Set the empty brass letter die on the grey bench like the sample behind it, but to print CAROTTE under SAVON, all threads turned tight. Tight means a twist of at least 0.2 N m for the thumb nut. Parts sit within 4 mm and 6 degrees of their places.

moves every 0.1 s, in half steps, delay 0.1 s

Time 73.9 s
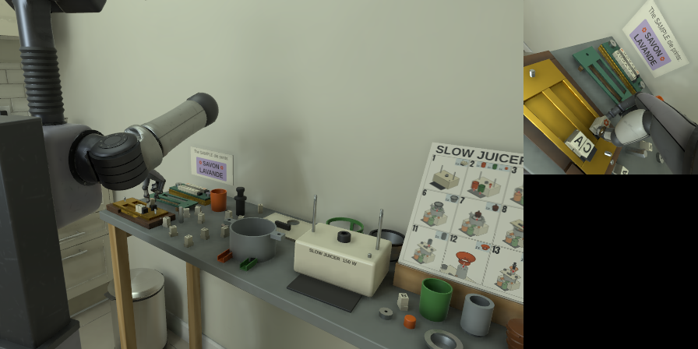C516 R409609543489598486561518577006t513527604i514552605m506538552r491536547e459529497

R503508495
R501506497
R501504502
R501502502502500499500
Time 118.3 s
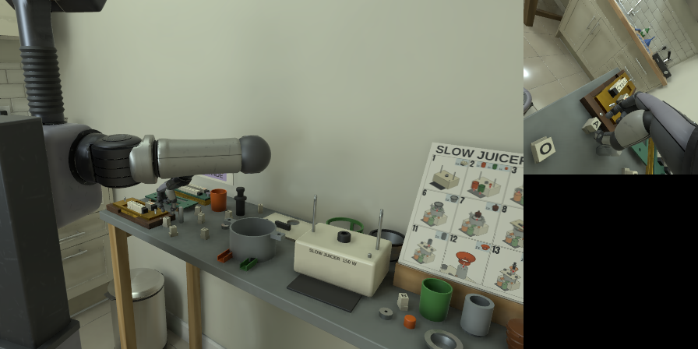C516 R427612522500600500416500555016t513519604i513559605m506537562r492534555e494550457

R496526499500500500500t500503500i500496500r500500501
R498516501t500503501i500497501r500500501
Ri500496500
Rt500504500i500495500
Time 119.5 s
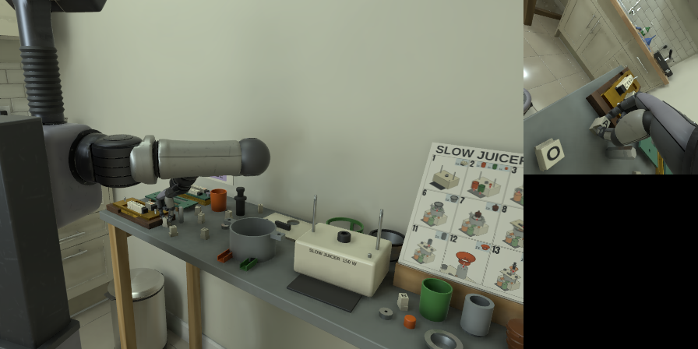C516 R426617522500600500416500555005t513526604i513552605m506537559r492534552e493551458

R497458503499504498500m500500497r500500498
R485442513499522496500
R475436525496544495500m500500498r500500498e494474521
R462440538494564496500m500500498r500501498e484474546
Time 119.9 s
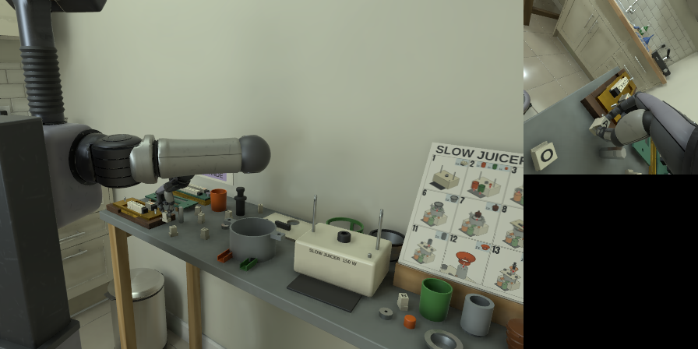C516 R425609523501600500420501561005t513526604i513552605m506537555r492534550e493547459

R457446548494576496500e474472566
R454460551494582496500e464476582
R454472551494586496500m500501499r500501499
R455486549493586498500
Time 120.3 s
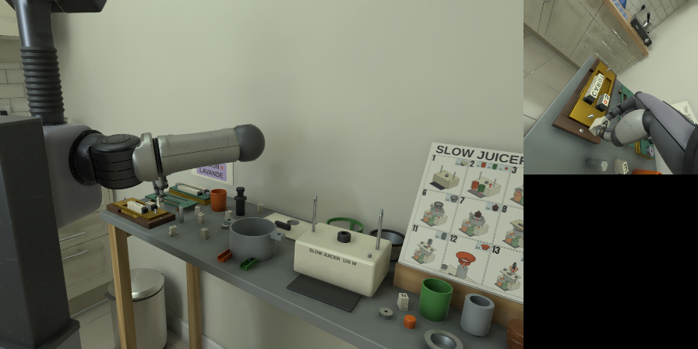C516 R418601531503600495455506589005t513526604i513552605m506537554r492535548e487543473

R455494549493586498500
R455498549494584500500r500501499
R455502549492584501500e419496586
R455506549492584501500e417504579
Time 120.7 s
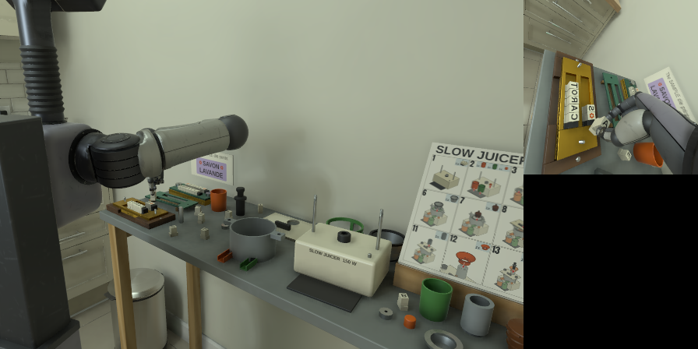C516 R411600540500599489505511599006t513526604i513552605m506538553r492536547e474540489

R456510546492582503500e412512572
R463518540494576502500e420516558
R470526531495564504500e436520543
R486536515496542501500e460524526
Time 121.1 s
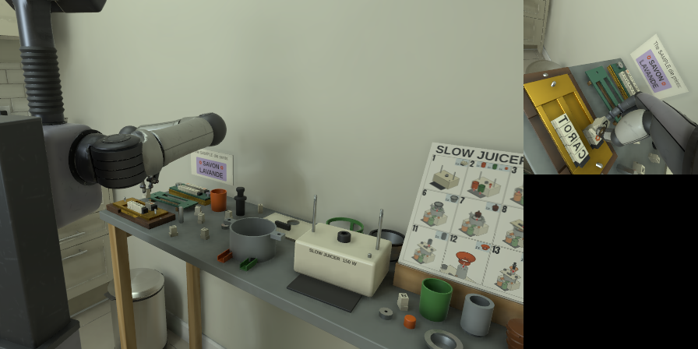C516 R403602548492599486551516585006t513526604i513552605m506538553r492536547e460543500

R498538501
R504528494
hold
hold
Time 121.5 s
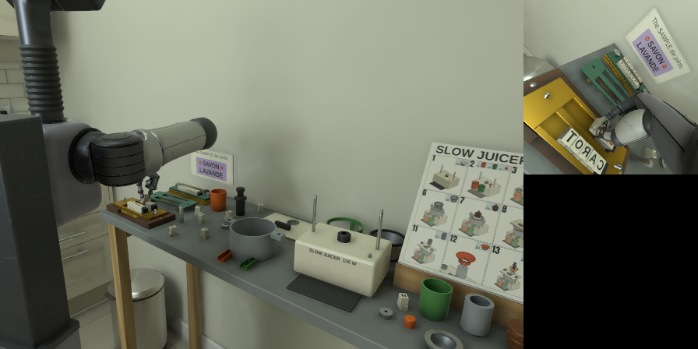C516 R403608549490598486562517577006t513526604i513552605m506538553r492536547e458546501

hold
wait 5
R499500496
R502502493
R503504491
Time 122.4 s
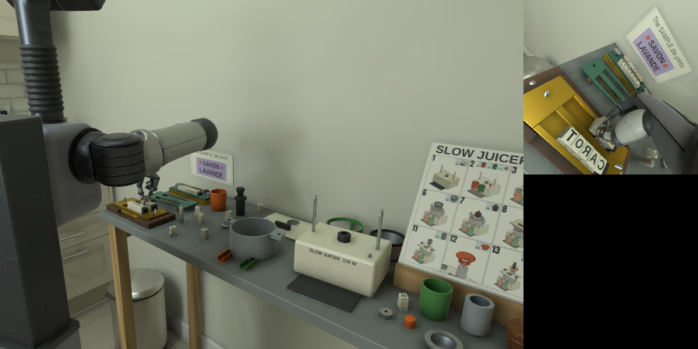C516 R403608548490598486561517577006t513526604i513552605m506538553r492536547e459546501

R503506491502500499500
R502508493
R501508497
R501504502
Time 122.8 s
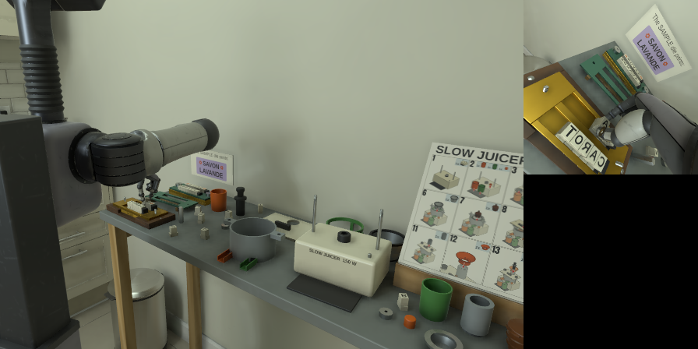C516 R404610547490599487561517577006t513526604i513552605m506538553r492536547e459546501

hold
R501498502503500497500
R497500499508500493500
R496500495515500489500
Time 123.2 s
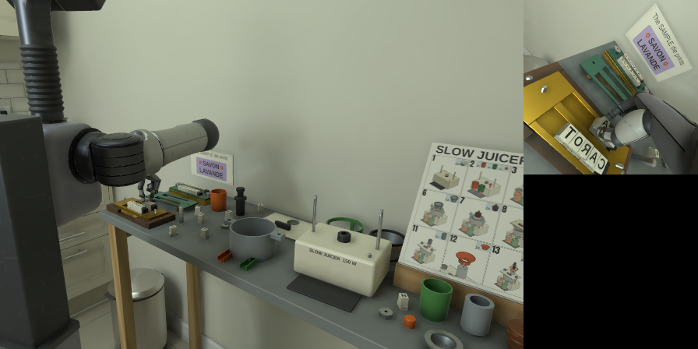C516 R404610548492599488562514577006t513526604i513551605m506538553r492536547e459546501

R493502492520500485500
R495504491520500483500t502515496
R493506492515500487500
R496508495
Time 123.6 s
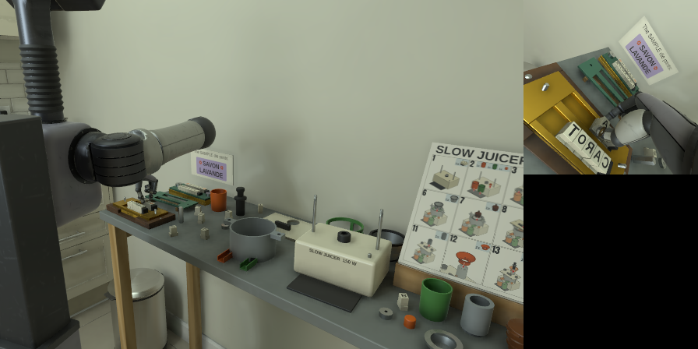C516 R403611547500600499562500578006t513526605i513551605m506538553r492536547e456545502

R497508497
hold
hold
hold
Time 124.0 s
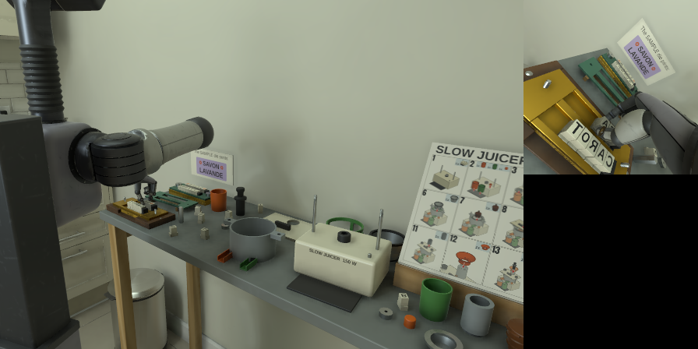C516 R403612546501600500562499578006t513526605i513551605m506538553r492536547e456545503

Rt502511496i502489496
Rt501504499i501496499
Rt500499500i500501500
Rt500498500i500502500
Rt500497500i500503500
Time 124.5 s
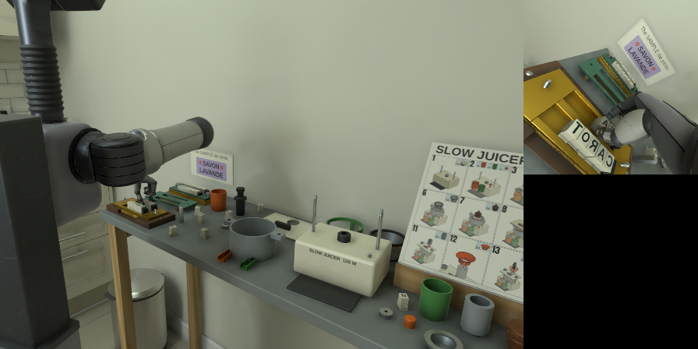C516 R403612546501600500562499578009t513524605i513553606m506538553r492536547e456545503

Rt500496500i500504500
Rm500499504r500499504
Rt499499500m500500505
Rm500500505r500499504
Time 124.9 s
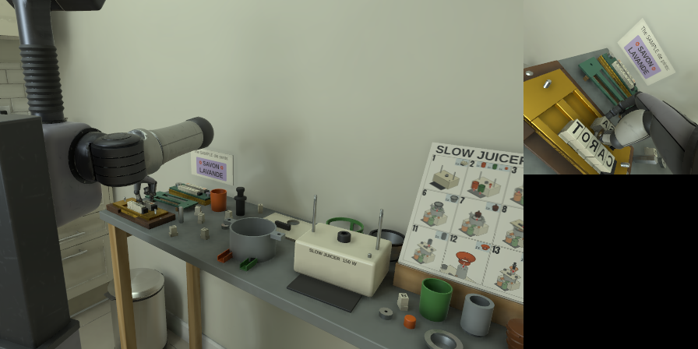C516 R403612546501600500562499578014t513521605i513557606m506537556r492535550e456545503

Rm499500505r500499504
R499494498t500497500i500503500m499500502r500499504
R499478498t500494500i499506500m500500502e505496496
R506458500502504499500e514484491
